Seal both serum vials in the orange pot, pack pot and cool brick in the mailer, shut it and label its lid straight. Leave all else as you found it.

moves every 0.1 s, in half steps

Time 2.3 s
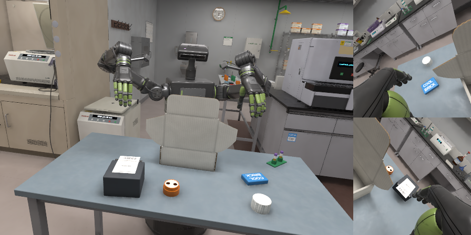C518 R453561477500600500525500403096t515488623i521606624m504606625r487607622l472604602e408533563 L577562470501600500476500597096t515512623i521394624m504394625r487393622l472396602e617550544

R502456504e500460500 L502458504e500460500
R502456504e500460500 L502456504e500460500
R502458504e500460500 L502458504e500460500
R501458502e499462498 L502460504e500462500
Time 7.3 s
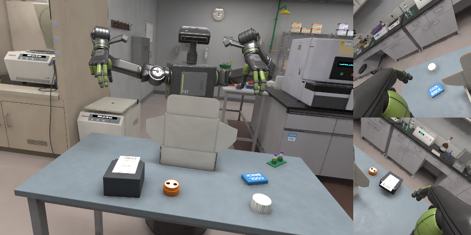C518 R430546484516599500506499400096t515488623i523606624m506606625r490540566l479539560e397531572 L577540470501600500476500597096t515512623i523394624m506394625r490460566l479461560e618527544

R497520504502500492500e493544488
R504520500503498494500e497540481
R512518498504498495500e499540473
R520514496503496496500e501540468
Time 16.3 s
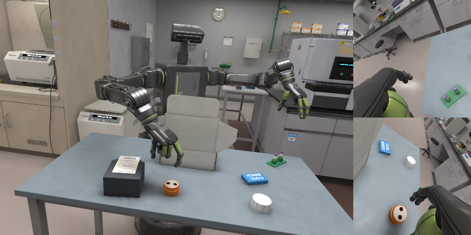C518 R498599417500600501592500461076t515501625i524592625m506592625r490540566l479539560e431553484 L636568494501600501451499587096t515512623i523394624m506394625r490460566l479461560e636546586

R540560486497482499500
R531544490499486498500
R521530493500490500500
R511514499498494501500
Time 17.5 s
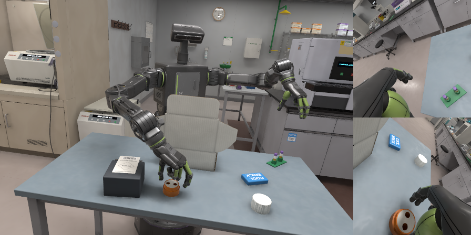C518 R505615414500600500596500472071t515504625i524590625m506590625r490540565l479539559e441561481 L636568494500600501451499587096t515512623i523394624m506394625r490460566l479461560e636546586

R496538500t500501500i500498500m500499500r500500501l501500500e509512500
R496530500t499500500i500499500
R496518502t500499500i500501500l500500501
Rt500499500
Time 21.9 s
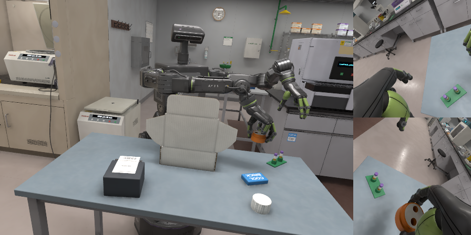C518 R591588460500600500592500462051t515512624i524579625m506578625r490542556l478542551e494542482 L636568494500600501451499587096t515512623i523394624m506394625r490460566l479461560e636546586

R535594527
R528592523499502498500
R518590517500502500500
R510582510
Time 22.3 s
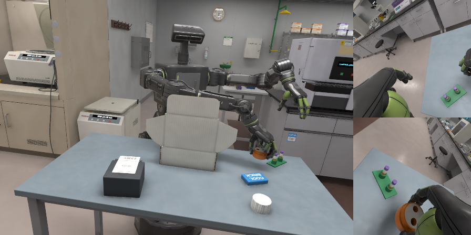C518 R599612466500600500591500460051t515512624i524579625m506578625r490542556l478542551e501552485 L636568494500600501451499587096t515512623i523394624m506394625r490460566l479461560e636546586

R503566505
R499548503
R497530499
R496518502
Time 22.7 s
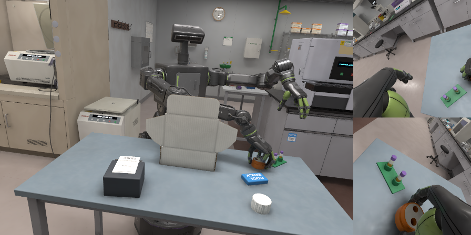C518 R599621466500600500591500460051t515512624i524579625m506578625r490542556l478542551e503559487 L636568494500600501451499587096t515512623i523394624m506394625r490460566l479461560e636546586

R496508502
hold
hold
Rt501507500i499497500m500497500 L494522494500504500500t500489501i500515501m500512500
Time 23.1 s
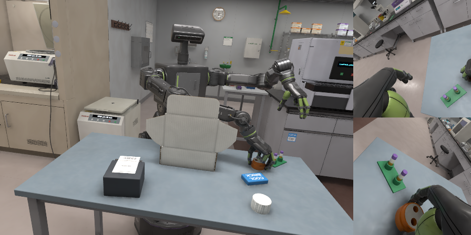C518 R599623466500600500591500460051t515512624i524579625m506578625r490542556l478542551e503559487 L636568494500600501451500587096t515512623i523395625m506394625r490460566l479461560e636546586

Rt500499500i500499500m500499500 L491548487500510500500
Rt500498500i500502500m500502500 L488570481500514500500t500486501i501512500m500512500
Rt500496500i500504500m500504500 L488582477500518500500t500488500i501511500m500512500
Rt500493500i500509500m500510500r500499502l500499501 L485588476498520501500t500488500i500512500m500512500
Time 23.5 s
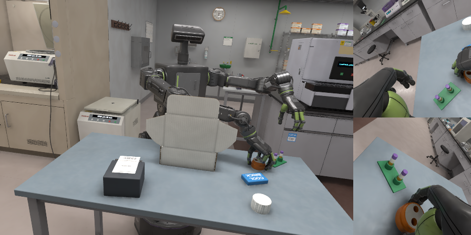C518 R599623466500600500591500460058t515509624i524582625m506581625r490542556l478542551e503560487 L634585489500600501462499593066t515494625i524415626m506412625r490460566l479461560e636553585

Rt500494500r500498506l501497503 L486588478498518501500t500489500i500512500m500512500e495536496
Rt500498500m500507500r500499505l500499504 L488578481497516499500t500489500i500512500m500512500
Rm500502500l501499503 L491564482497514499500t500490500i500511500m500512500
Rr500500502l501499505 L491552487500510500500t500490500i500506500m500507500
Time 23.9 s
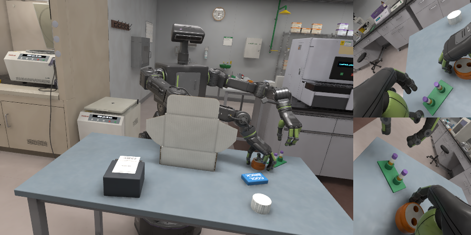C518 R599623466500600500591500460069t515505624i524589625m506589625r490541561l478540555e503559487 L632602485500600500474500596038t515481625i524430626m506427625r490460566l479461560e635561584

R498492501m500499500r500500502 L493534490500506500500t500492500i500503500m500505500
R496470502r500500502l500500504 L494516497t500497500m500503500
R496444502r500500502e495468496 Li500502500m500501500
R493424495r500500502e494456494 Lt500495499i499503499m500504499r500500499l500500499
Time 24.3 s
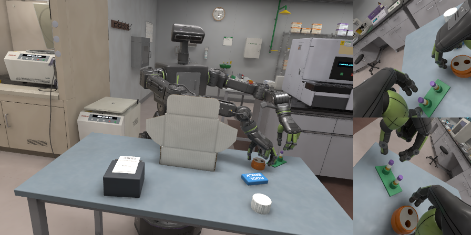C518 R599615466500600500591500460068t515505624i524589625m506588625r490541564l478539559e502556486 L631606484500600500475500597030t515476625i524432626m506431625r490460566l479461560e634563584

R489414488500502500500r500500502 Lt500498500i500500499m500501500r500501500
R482410475 Li500499500
R477408465500502500500r500499501 Lt500501500
R469408455500504500500 Ll500500501
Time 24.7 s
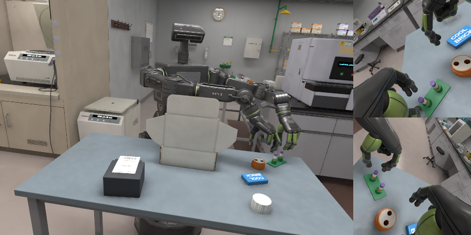C518 R595595459500600500591500458068t515505624i524589625m506588625r490540566l478539560e499546484 L631606484500600500475500597027t515474624i524432625m506432625r490460566l479461559e634563584

R464412453 Lr500499500
R456418451500502500500
R450424449500504500500e478466493
R444430446e472466494
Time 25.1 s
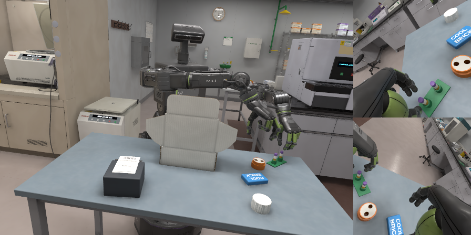C518 R587580449500600500590500456068t515505624i524589625m506588625r490540566l478539560e493539482 L631606484500600500475500597028t515474624i524432625m506432625r490460566l478461560e634563584

R437438445500504500500
R429444443
R423456444500502500500
R417466446500504500500
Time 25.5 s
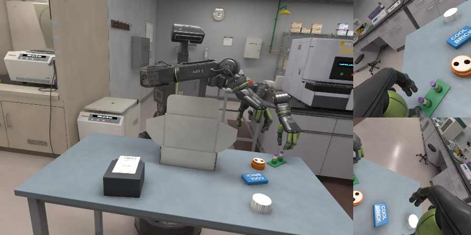C518 R570568436500600500589499454068t515505624i524589625m506588625r490540566l478539560e484534480 L631605484500600500475500597028t515474624i524432625m506432625r490460566l478461560e634563584

R414478448500504500500
R410492450500504500500e444500489
R408504454500504500500e441502491
R408516458
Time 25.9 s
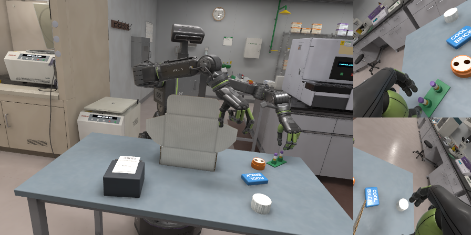C518 R551567425500600499587499451068t515505624i524589625m506588625r490540566l478539560e470534478 L631606484500600500475500597028t515474624i524432625m506432625r490460566l478461560e634563584

R408528463500504500500
R412538467
R416548470501504502500
R421556471
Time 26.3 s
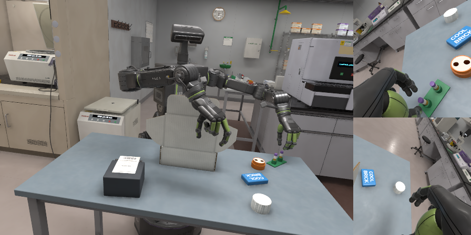C518 R532577418500600500586500449068t515505624i524589625m506588625r490540566l478539560e456540477 L631605484500600500475500597028t515474624i524432625m506432625r490460566l478461560e634563584

R427562473500502500500
R439562478500504500500e462528504
R449558482e470522507
R464546487500502500500
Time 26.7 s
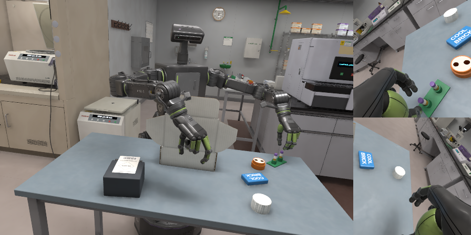C518 R519590413500600500585500447068t515505624i524589625m506588625r490540566l478539560e446547479 L631605484500600500475500597028t515474624i524432625m506432625r490460566l478461560e634563584

R477532492
R489514497
hold
hold
hold
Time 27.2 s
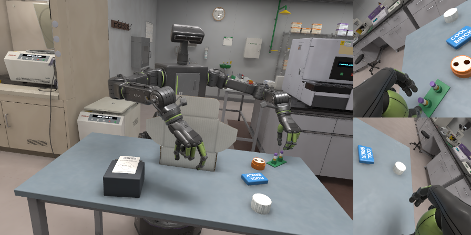C518 R516594412500600500585500447068t515505624i524589625m506588625r490540566l478539560e444549479 L631605484500600500475500597028t515474624i524432625m506432625r490460566l478461560e634563584

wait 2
L501500502m500501500
L500514500t500495499i500502499m500503499r500500499l500500499
L498528501t500501500i500499500m501500500r500501500
L498532501t500497500i500502500m500501500r500500499
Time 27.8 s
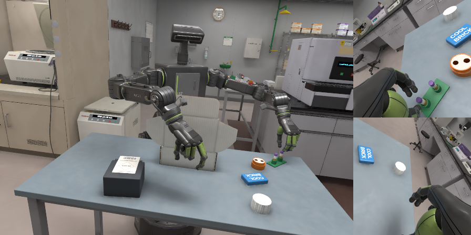C518 R516594412500600500585500447068t515505624i524589625m506588625r490540566l478539560e445549479 L631609484500600500475500597024t515472624i524433625m506434625r490460566l478461559e634565584

L500526500t500493499i500503500m500503499r500500497l501500498
L498514501t501490498i499505499m500505498l501500497
Lt500502500i500500501m500499500r500500501l500500501
Lt500506501l500500502
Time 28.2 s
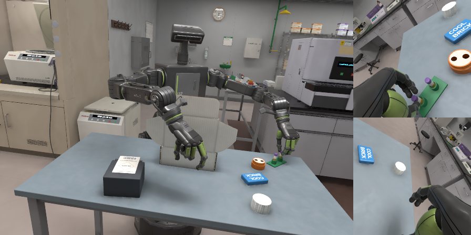C518 R517594412500600500585500447068t515505624i524589625m506588625r490540566l478539560e445549479 L631613484500600500475500597015t516466623i523436625m506436624r490460564l479461557e633567584

Lt499501502i501503501m500502502
Lt500498501i500506500
L501498502t500496500i500507499m500505500
Lt500495500i500507500m500506500
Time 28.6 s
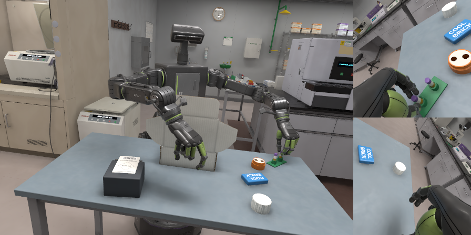C518 R516594412500600500585500447068t515505624i524589625m506588625r490540566l478539560e445549479 L631613484500600500475500597014t515468624i524440626m506438626r490460566l479461559e633567584

Lt500495500i500506500m500506500
Lt500496500i500506500m500506500
Lt500500499i500502499m500506499
Lt500496499i499503499m500502499
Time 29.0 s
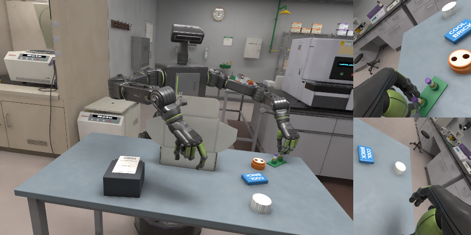C518 R516594412500600500585500447068t515505624i524589625m506588625r490540566l478539560e445549479 L631613484500600500475500597006t515466625i524445626m506444626r490460566l479461559e633567583

Lt501490497i499504498m500502498r500500498l500500499
Lt501489497m500502498r500500497l501500497
L499494503
L499472503i499505499m500504498r500500497l501499497e503480496
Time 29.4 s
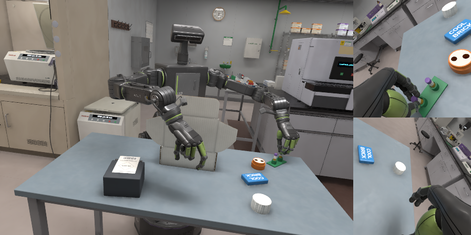C518 R516594412500600500585500447068t515505624i524589625m506588625r490540566l478539560e445549479 L631613484500600500475500597005t515464624i524445625m506443625r490460563l479461557e633567583

L497446499r500500497e502472492
L487430493i498505498l500500498
L471428484500502500500m499505498r500500497l500500498
L449440468l500500498
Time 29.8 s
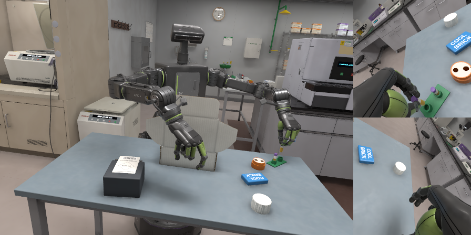C518 R517594412500600500585500447068t515505624i524589625m506588625r490540566l478539560e445549479 L628599482500600500476500597004t515464624i524445626m506444625r490460560l479460554e633560581

L432462457t500491497r500499497l500499498
L421494454l500499498
L420518456t501490497
L427526460i499506498r499499499l500499499e468510449
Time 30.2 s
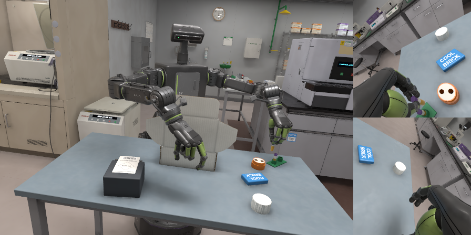C518 R516594412500600500585500447068t515505624i524589625m506588625r490540566l478539560e445549479 L612597472500600500476500597004t515464624i524445625m506444625r490459557l478459552e627560569

L440524468e471504454
L459522479r500499499
L479520491r500498499
L493512499t501490497
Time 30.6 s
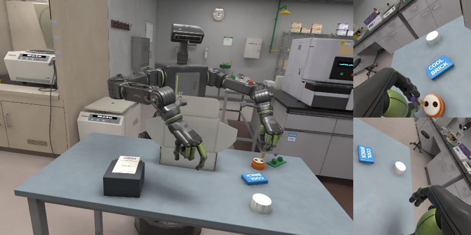C518 R516594412500600500585500447068t515505624i524589625m506588625r490540566l478539560e444549479 L602602466500600500476500597004t515464624i524446625m506444625r490458556l478458551e623562562

R502496504 Lt501489497m500505498
L499498503500500500500
hold
L501498502
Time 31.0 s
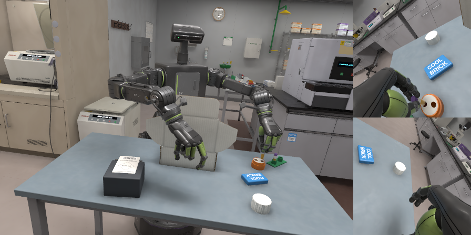C518 R516593412500600500585500447068t515505624i524589625m506588625r490540566l478539560e445549479 L602603466500600500476500597004t515463624i524445626m506444626r490457556l478458551e623562562

L505506504498500501500
L505514504496500502500
L505516504
L502516504498500501500
